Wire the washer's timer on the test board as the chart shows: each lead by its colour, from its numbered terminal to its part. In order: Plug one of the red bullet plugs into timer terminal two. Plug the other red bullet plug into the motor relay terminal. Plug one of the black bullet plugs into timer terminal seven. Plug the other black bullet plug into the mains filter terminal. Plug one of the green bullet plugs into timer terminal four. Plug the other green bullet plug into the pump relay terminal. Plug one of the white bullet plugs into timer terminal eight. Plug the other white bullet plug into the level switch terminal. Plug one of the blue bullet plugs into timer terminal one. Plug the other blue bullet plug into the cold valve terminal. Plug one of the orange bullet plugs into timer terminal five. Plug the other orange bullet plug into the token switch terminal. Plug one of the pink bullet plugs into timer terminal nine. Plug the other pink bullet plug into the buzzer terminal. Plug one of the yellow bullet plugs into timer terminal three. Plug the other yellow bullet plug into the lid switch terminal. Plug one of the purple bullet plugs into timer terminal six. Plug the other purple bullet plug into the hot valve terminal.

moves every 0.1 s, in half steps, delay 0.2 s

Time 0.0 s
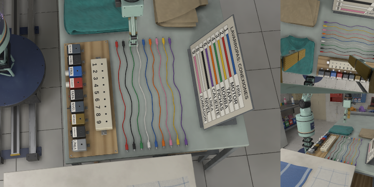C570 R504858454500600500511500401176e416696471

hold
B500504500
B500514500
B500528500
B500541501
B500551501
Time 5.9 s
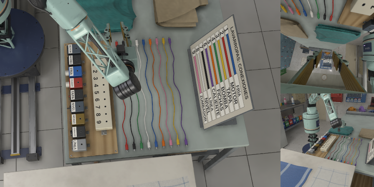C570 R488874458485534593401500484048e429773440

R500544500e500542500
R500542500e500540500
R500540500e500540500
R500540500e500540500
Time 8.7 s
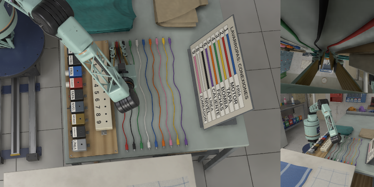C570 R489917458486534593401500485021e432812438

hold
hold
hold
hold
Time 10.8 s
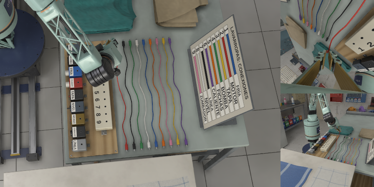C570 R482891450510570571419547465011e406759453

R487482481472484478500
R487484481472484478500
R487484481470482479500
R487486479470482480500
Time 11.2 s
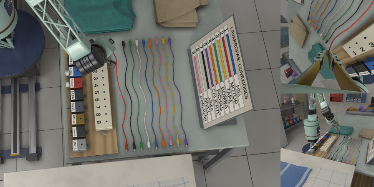C570 R479887445518580557435553445011e395744462

R487488479471482482500
R489490479471480482500
R487488479469480483500
R487490479470480485500
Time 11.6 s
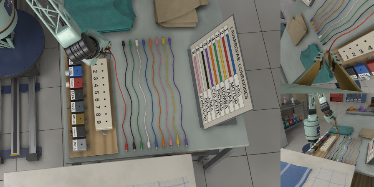C570 R477884442523587544449550429011e389737467

R486492477470480485500
R487494475468478487500
R485494475469478489500
R487498473470478491500
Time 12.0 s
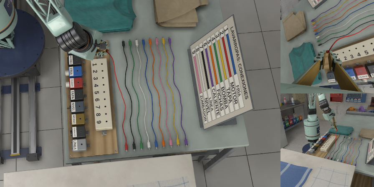C570 R474882436530591527469536412011e381729475

R486502471470478491500
R485508469468478492500
R485514469468478494500
R488526470473480496500
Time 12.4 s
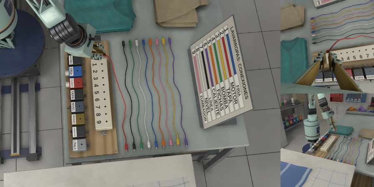C570 R471882430533593513487518402011e377724480

R489536474479484501500
R493526485488490502500
R496510495
hold
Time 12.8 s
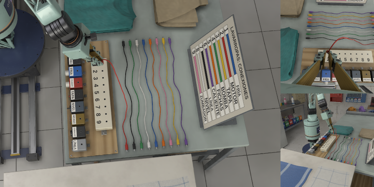C570 R468888425535594502501501400011e378725479

hold
hold
hold
R502500499
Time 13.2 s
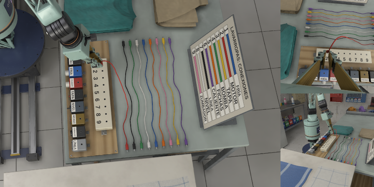C570 R468888424534594501502500400011e378725480

hold
hold
hold
R499522498
R499542498
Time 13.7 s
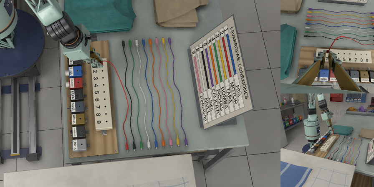C570 R468888424534594501502500400011e378725480

R500550500
R498540501
R500530500
R500524500
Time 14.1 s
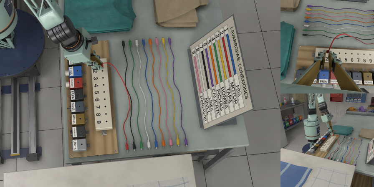C570 R468895424534594501502501400011e381728476

R498518501
R500518500
R500518500
R500518500
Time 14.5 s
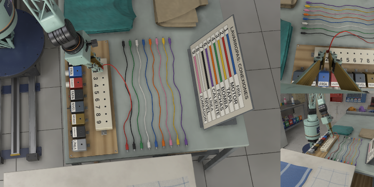C570 R468901424534594501502500400011e384731474

R500520500
R500520500
R500516500
hold
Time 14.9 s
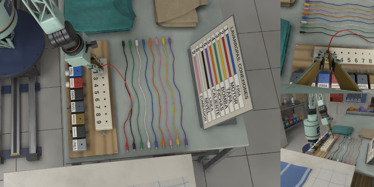C570 R468903424535594501502500400011e384731473

R501508502
R501502502
hold
R500500500
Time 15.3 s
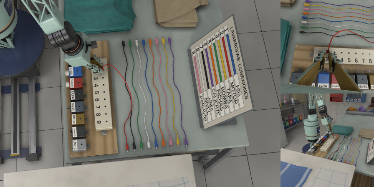C570 R468903424535594500502500400011e385731473

hold
hold
R500500500500500500510
R500502500499500498509
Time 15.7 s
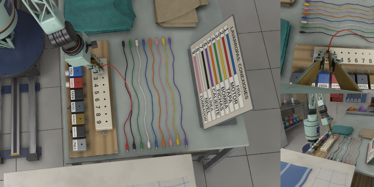C570 R468903424534594501502500400011e385731473

hold
hold
hold
hold
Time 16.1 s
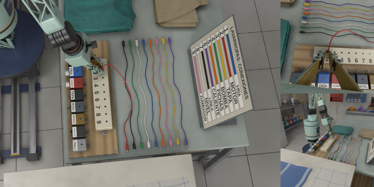C570 R468903424535594501502500400021e385731473

R504482501
R511450501
R511422501496496501500
R506410500491488503500
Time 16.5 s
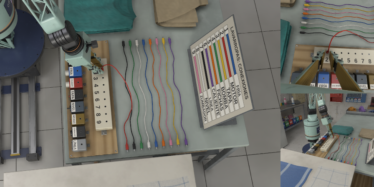C570 R469899424535594500502500400020e383730475

R509422482485480507500
R518454452480474511500
R526486432478472516500
R527500428477474518500
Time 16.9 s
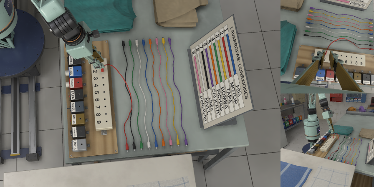C570 R471883420531595495515490402021e379724482

R526500432477474518500
R525502435475476519500
R524502439475476519500
R523500444473476520500
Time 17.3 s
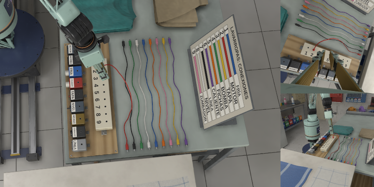C570 R476883406520597486536480409021e387730478

R523504444473478520500
R523504448471478520500
R523502448471478520500
R521502451471478520500
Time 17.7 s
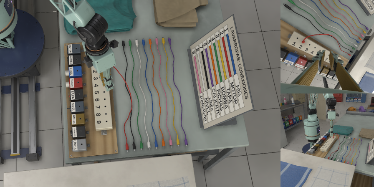C570 R481883394509596472554472421021e395736477

R520504451471480520500
R522504453469480521500
R523504454470480523500
R522504453470480523500
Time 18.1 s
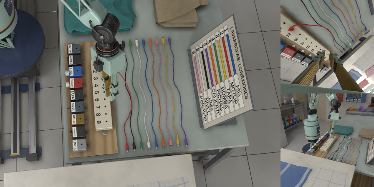C570 R485882384501590456570468436021e403741477

R520504453469480521500
R521504455469480521500
R521506455469482521500
R522510453469482521500
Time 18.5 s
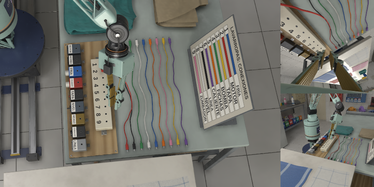C570 R489882374495579439583469453021e411748477

R522514453469480521500
R520518453470480523500
R520524453470480523500
R520530451471478520500
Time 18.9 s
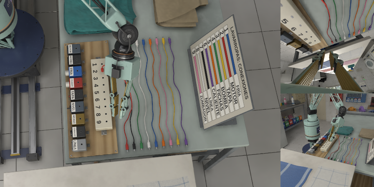C570 R493884365493567426591474468021e417754476

R519538449471478520500
R519546449472478522500
R521556449473476522528
R517564450473476520500
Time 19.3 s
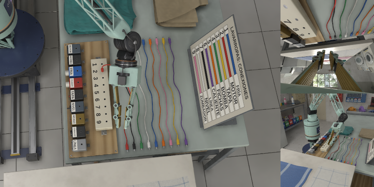C570 R498890354496549413598486488021e427768471

R514568453479478518500
R513566462484482514500
R506546473490488508500
R503528489
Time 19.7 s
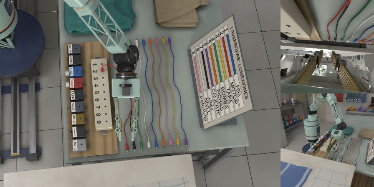C570 R501902344503536407600499503049e433782463

hold
hold
hold
hold
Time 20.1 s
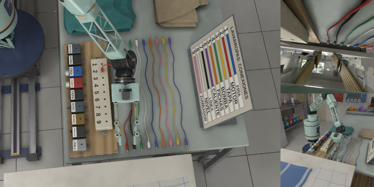C570 R502906342505534406600500506049e434785461

R497508499509496501472
R496516495520494502500
R494518494524492503500
R496522495524492503500
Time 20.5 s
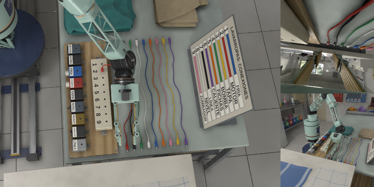C570 R501907342507539408600500508043e432783460

R497528499517494501500
R500532500
R500532500
R500522500
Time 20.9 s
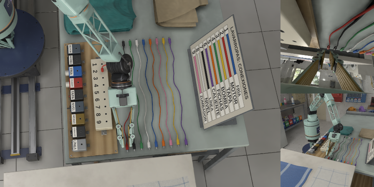C570 R501912341510550414599500511020e429780458

R500514500
R503508501
hold
R500500500
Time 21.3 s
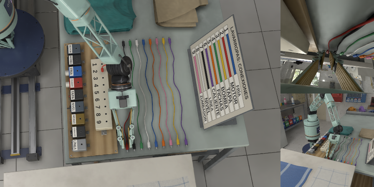C570 R501916341510550414599500511020e430783457

hold
R500500500500500500480
R500500500
hold
hold
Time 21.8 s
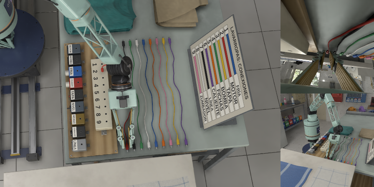C570 R501916341510550414599500511017e430783457

hold
hold
R497486505
R494458513504504499500
R485434532509510497500
